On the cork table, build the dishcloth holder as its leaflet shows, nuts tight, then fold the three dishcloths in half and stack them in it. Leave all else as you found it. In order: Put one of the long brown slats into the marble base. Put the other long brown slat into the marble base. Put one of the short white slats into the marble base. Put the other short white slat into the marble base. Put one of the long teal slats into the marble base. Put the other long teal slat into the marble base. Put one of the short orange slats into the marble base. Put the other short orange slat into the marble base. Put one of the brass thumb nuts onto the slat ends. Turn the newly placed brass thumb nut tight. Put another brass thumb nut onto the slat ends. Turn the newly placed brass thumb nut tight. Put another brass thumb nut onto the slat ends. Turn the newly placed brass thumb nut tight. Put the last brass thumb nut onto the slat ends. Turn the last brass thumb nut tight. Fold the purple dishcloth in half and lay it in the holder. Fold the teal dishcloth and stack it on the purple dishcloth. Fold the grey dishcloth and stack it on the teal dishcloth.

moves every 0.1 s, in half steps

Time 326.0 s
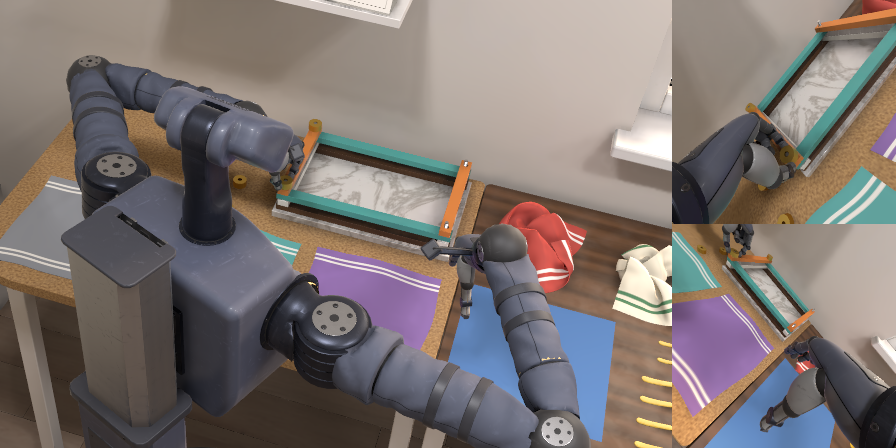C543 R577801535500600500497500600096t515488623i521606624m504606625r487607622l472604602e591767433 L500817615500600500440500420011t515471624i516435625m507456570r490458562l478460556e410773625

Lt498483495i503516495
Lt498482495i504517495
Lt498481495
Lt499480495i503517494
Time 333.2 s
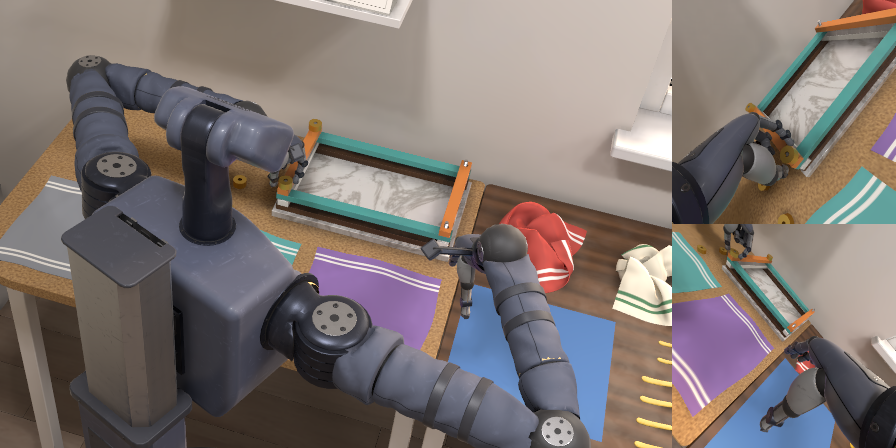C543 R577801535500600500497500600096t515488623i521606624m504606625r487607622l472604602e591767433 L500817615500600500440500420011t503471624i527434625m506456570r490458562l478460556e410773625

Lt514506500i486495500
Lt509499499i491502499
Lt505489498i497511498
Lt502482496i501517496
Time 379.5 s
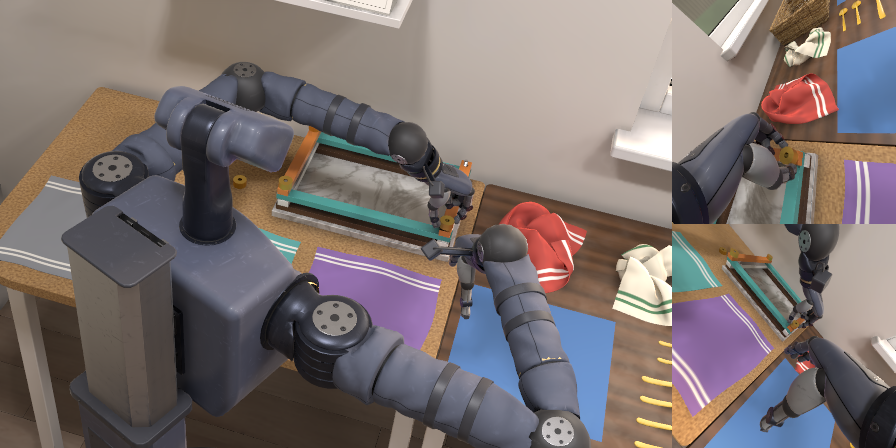C543 R577801535500600500497500600096t515488623i521606624m504606625r487607622l472604602e591767433 L578816591500600500405500469013t514473624i515434625m507456569r490459562l479459556e480763614

Lt498482496i503518496
Lm500500501r500500501
Lt498483496i504517495
Lt498482495m500500501
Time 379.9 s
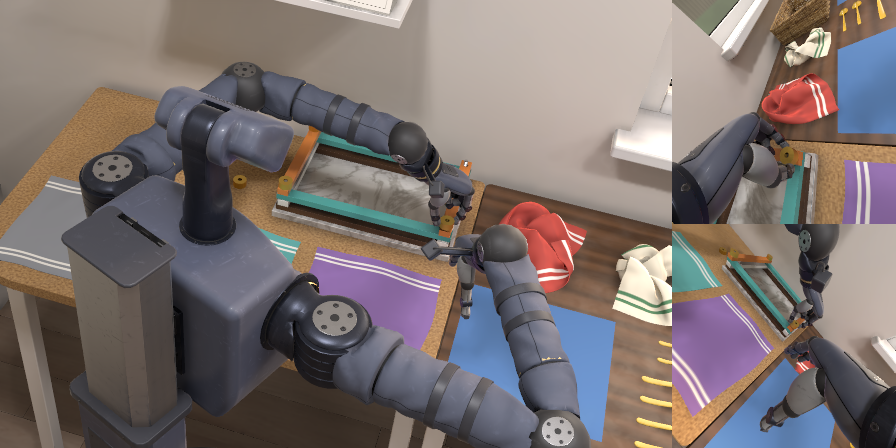C543 R577801535500600500497500600096t515488623i521606624m504606625r487607622l472604602e591767433 L578816591500600500405500469011t510471624i518436626m507456570r490459563l478459556e480763614

Li504517494l501500501
Lt500481496i503518494
Lt501481497i502518494r500500501
Lt503481497i500518494
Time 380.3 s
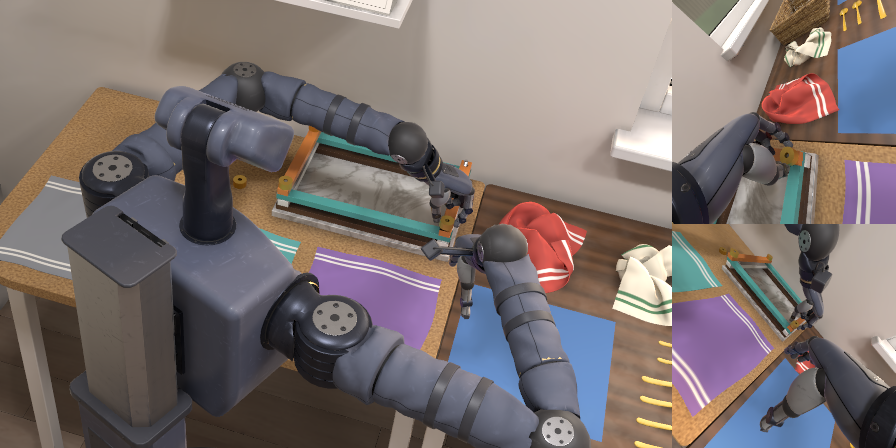C543 R577801535500600500497500600096t515488623i521606624m504606625r487607622l472604602e591767433 L578816591500600500405500469004t503466624i525438625m507456571r490459564l479459557e480763614

Lt505481498i499518495
Lt498499501i504503500
Lt497502501i504501500
L498500499t496504500i503498499
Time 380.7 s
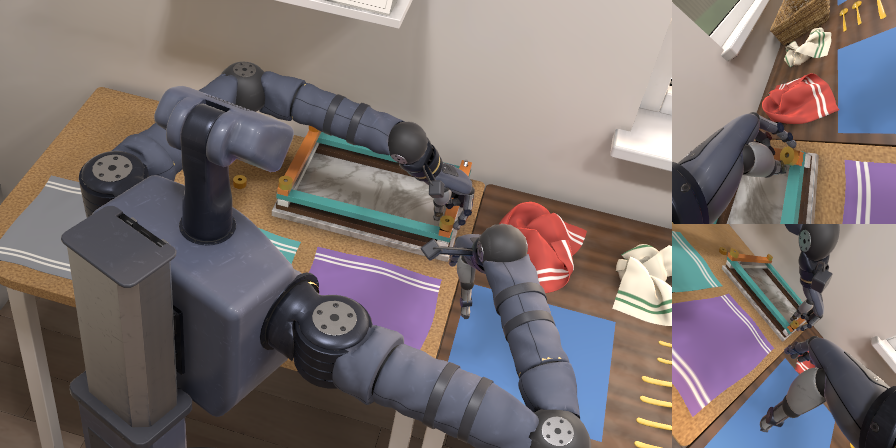C543 R577801535500600500497500600096t515488623i521606624m504606625r487607622l472604602e591767433 L578816591500600500405500469003t498466625i530439626m507456571r490459564l479459557e480763614

Lt498505500i501497499
Lt504507500i496494500
Lt511509500i489492500
Lt516508500i486493500
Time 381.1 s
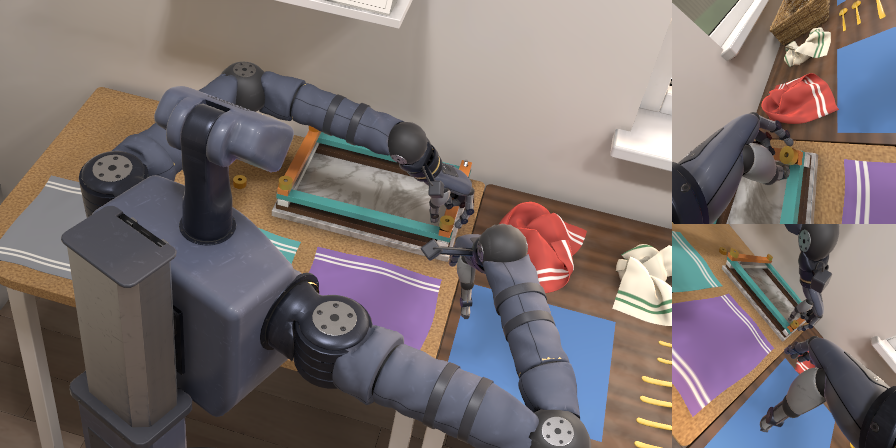C543 R577801535500600500497500600096t515488623i521606624m504606625r487607622l472604602e591767433 L578816591500600500405500469014t504473625i524432625m507456571r490459564l479459557e480763614

L500500500t512503500i488498500
Lt507494499i494506499
Lt504485497i499515497
Lt503481496i502518496
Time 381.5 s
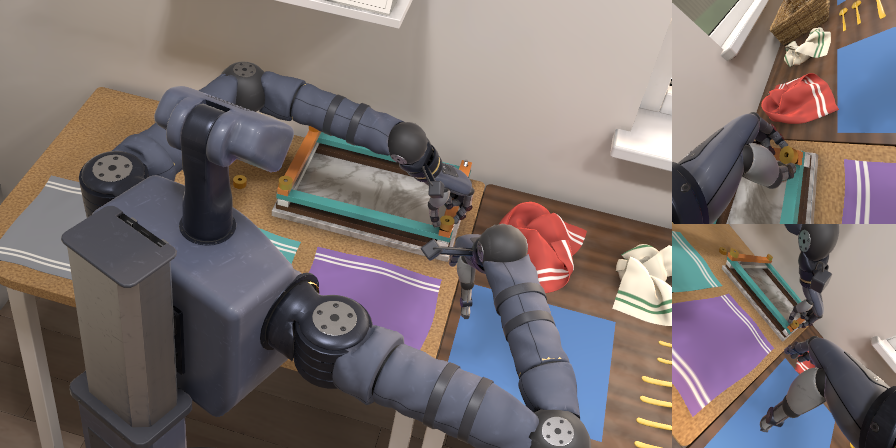C543 R577801535500600500497500600096t515488623i521606624m504606625r487607622l472604602e591767433 L578816591500600500405500469012t513472624i515435625m507456571r490459564l479459557e480763614

Lt499483496i503517496
hold
Lt498483496i504517495
Lt499482495
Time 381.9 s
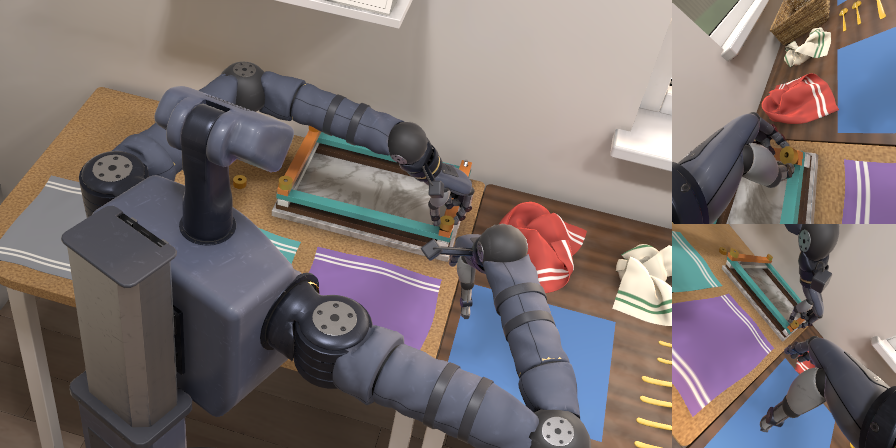C543 R577801535500600500497500600096t515488623i521606624m504606625r487607622l472604602e591767433 L578816591500600500405500469010t510471625i518436626m507456571r490459564l479459557e480763614

Lt499481495i504518494
Lt500480496i503518494
hold
Lt503481497i499518494
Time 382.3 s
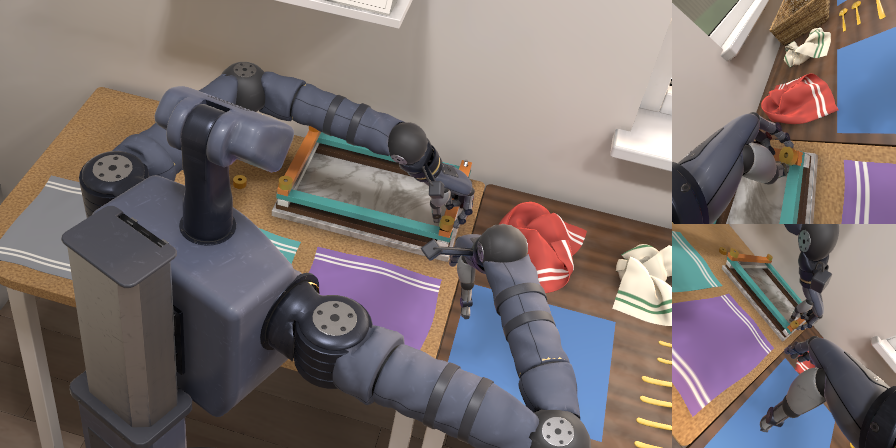C543 R577801535500600500497500600096t515488623i521606624m504606625r487607622l472604602e591767433 L578816591500600500405500469004t503466624i525439625m507456571r490459564l479459557e480763614

hold
Lt497500500i504502500
Lt496503500i505499500
Lt496504501i504497500
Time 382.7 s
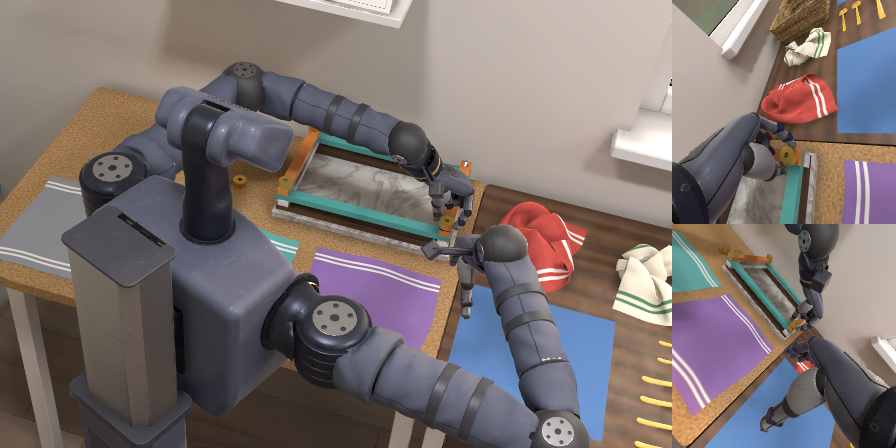C543 R577801535500600500497500600096t515488623i521606624m504606625r487607622l472604602e591767433 L578816591500600500405500469003t498466624i531440625m507456571r490459564l479459557e480763614

Lt501506501i499495500
Lt508508500i492492500
Lt514508500i486492500
Lt514506499i486494500
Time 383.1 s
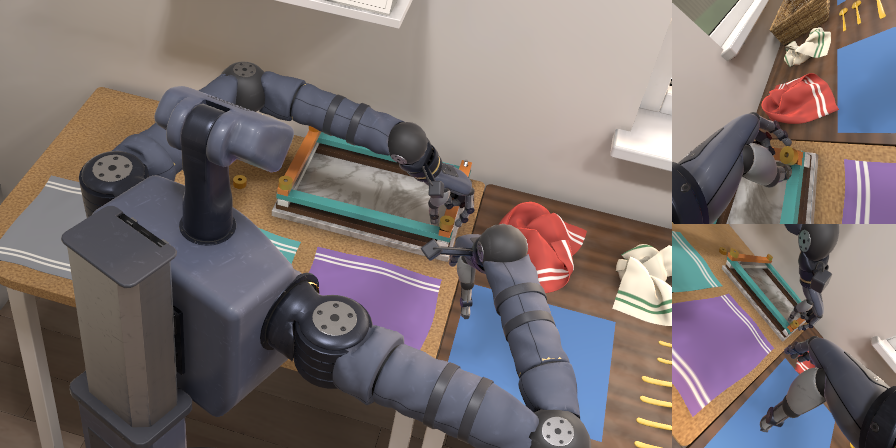C543 R577801535500600500497500600096t515488623i521606624m504606625r487607622l472604602e591767433 L578816591500600500405500469016t508474625i521431625m507456571r490459564l479459557e480763614

Lt510499499i492502499
Lt505489498i498512498
Lt502482496i501518496
Lt498483496i502517496
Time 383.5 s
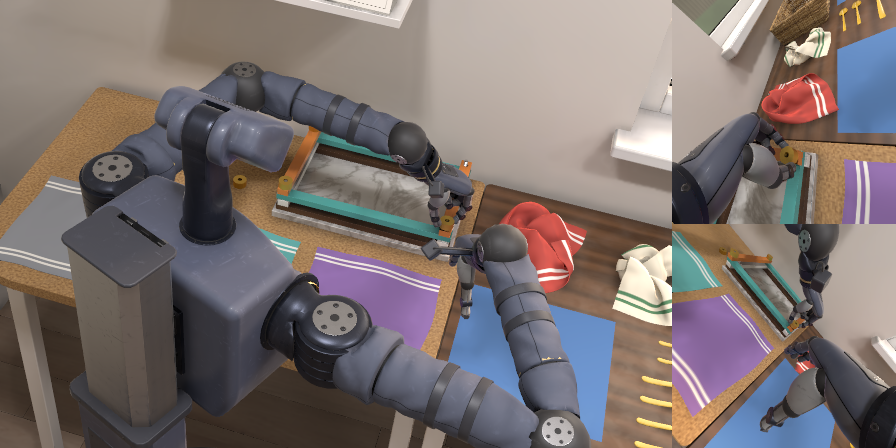C543 R577801535500600500497500600096t515488623i521606624m504606625r487607622l472604602e591767433 L578816591500600500405500469010t514471624i515435625m507456571r490459564l479459557e480763614

hold
Lt498484496i504516495
Lt498483496i504517495
Lt498482496i504517495
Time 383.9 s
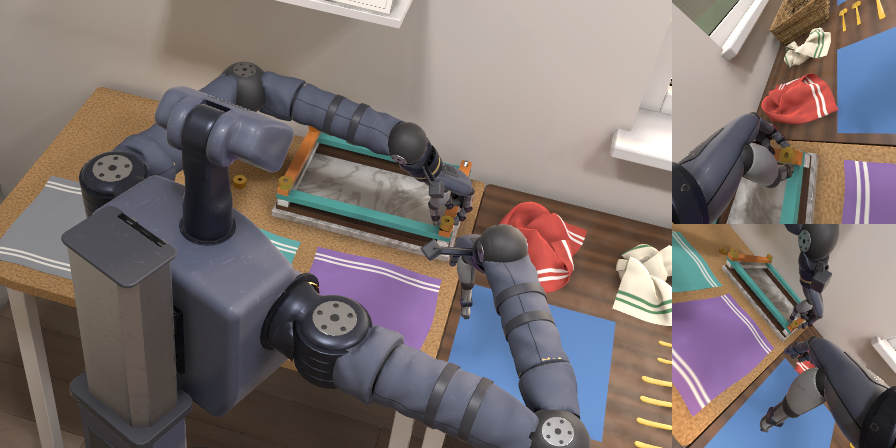C543 R577801535500600500497500600096t515488623i521606624m504606625r487607622l472604602e591767433 L578816591500600500405500469009t509470624i519436625m507456571r490459564l479459557e480763614

Lt499481496i503517494
Lt500481497i502518495
Lt502481497i501518495
Lt504481497
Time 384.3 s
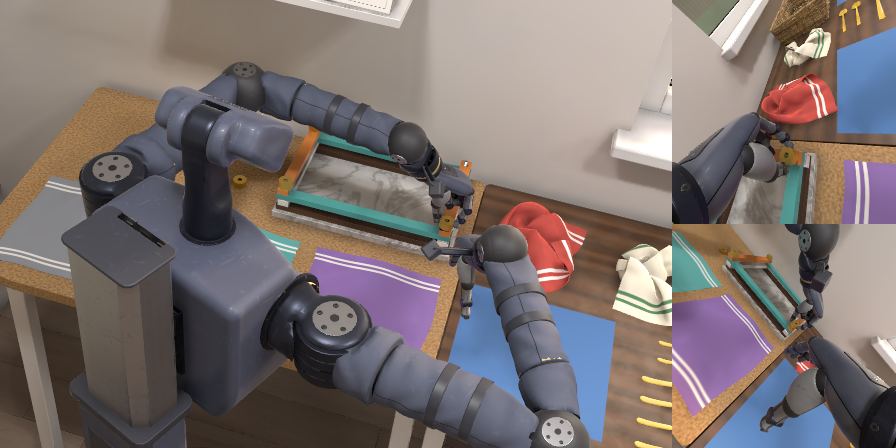C543 R577801535500600500497500600096t515488623i521606624m504606625r487607622l472604602e591767433 L578816591500600500405500469003t503466625i526439626m507456571r490459564l479459557e480763614

Lt496498500i504503500
Lt495501500i504500500
Lt495503500i505498500
Lt498505500i501496499
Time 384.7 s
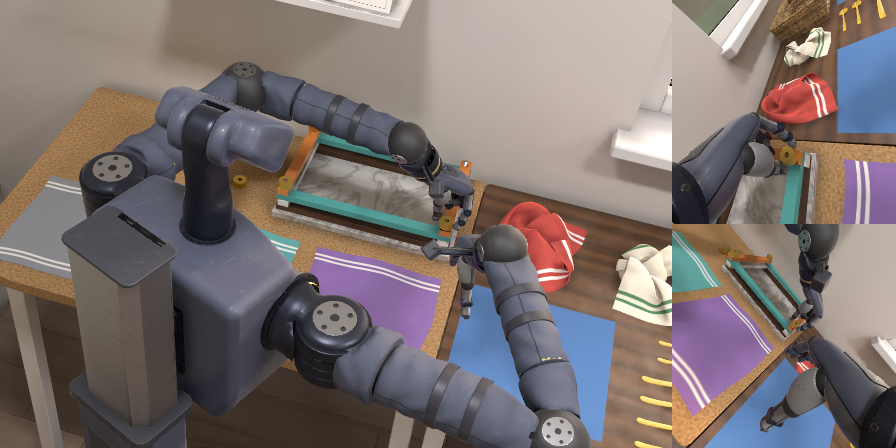C543 R577801535500600500497500600096t515488623i521606624m504606625r487607622l472604602e591767433 L578816591500600500405500469005t497467625i531439626m507456571r490459564l479459557e480763614

Lt505508500i495493500
Lt512509500i488492500
L500500500t516507500i486494500
Lt512502499i489499499
